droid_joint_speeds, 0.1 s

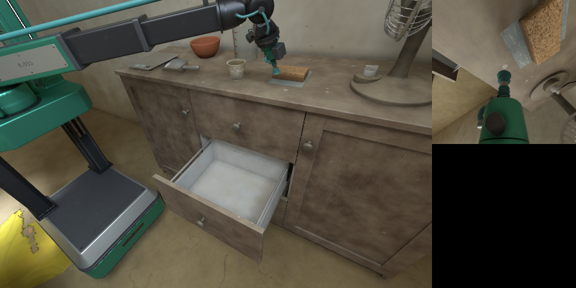R joints -32 95 189 180 4 -76 50, 813 494 516, 23 23 -94, 28 91 30, 40. Torso joints 463. Camera 1015 -122 773, -47 60 -64, 84 54 -11

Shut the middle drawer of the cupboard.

[0.31, -0.09, -0.090, -0.090, 0.50, 0.15, -0.44, 0.00, 0.000]
